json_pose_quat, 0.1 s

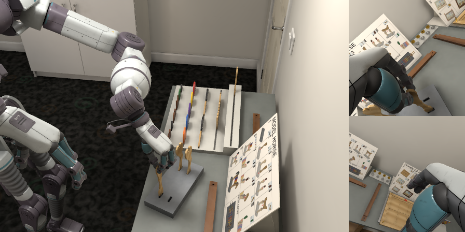R 600 -478 532, 1 0 -100, 100 0 1, 119, tips 21 -14 152, 30 130 154, 6 130 155. L 701 -100 173, 3 0 -100, -98 20 -2, 0, tips 21 -47 153, 34 -66 154, 7 -67 154. Base. Camera 1032 -919 1152, -24 72 -65, 95 30 -2
{"right": {"position": [0.600, -0.478, 0.532], "rotation": [0.001, 0.707, 0.708, 0.003], "gripper": 0.119, "thumb": [0.021, -0.014, 0.152], "index": [0.030, 0.130, 0.154], "middle": [0.006, 0.130, 0.155]}, "left": {"position": [0.701, -0.100, 0.173], "rotation": [0.010, -0.632, 0.775, -0.008], "gripper": 0.000, "thumb": [0.021, -0.047, 0.153], "index": [0.034, -0.066, 0.154], "middle": [0.007, -0.067, 0.154]}, "base": [0.000, 0.000, 0.000]}

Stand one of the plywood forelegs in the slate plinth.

{"right": {"position": [0.600, -0.479, 0.532]}, "left": {"position": [0.702, -0.101, 0.168], "rotation": [0.011, -0.632, 0.775, -0.006], "thumb": [0.024, -0.075, 0.141], "index": [0.030, -0.052, 0.147], "middle": [0.007, -0.055, 0.148]}}
